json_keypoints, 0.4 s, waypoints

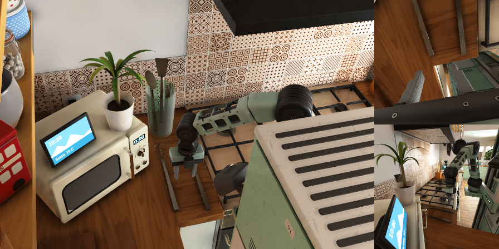R 459 288 184, -5 5 -100, -2 -100 -5, 50. Camera -423 565 1355, 68 -21 -71, -26 -97 4
{"arm": {"points": [465.5, 282.3, 304.0, 459.6, 322.8, 185.9, 458.3, 252.7, 182.8]}}

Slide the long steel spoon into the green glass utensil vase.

{"arm": {"points": [603.0, 225.2, 247.6, 589.1, 263.8, 129.5, 588.3, 193.7, 127.5]}}
